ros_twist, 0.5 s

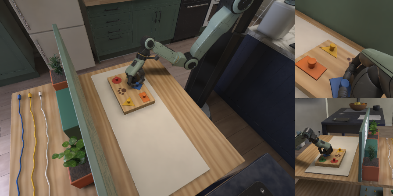R 548 -291 48, 7 23 -97, 94 -35 -1, 8, tips 22 36 129, 24 72 130, 8 54 78, -13 51 69. Base. Camera 1073 103 748, -54 -32 -78, -57 82 6

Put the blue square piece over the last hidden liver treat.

twist: {linear: {x: 0.000, y: 0.000, z: -0.002}, angular: {x: 0.00, y: 0.00, z: 0.00}}
gripper: {position: 0.009}
thumb: {thumb_x: -0.001, thumb_y: -0.006, thumb_z: 0.003}
index: {index_x: -0.001, index_y: 0.010, index_z: 0.003}
middle: {middle_x: 0.000, middle_y: 0.000, middle_z: 0.000}
ring: {ring_x: 0.000, ring_y: 0.000, ring_z: 0.000}
cmd_vel: {linear: {x: 0.000, y: 0.000}, angular: {z: 0.000}}
